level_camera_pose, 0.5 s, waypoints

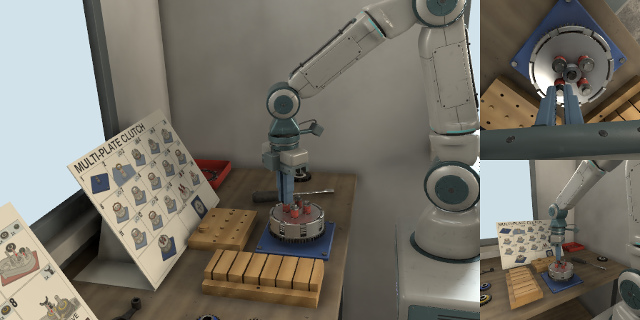R 78 474 1005, 0 100 -1, 54 -1 -84, 9. Base. Camera 1402, -2 35 94, 100 6 0
R519618501500600499554499416009 B500500500

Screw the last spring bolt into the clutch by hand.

R519619501500600499554499416024
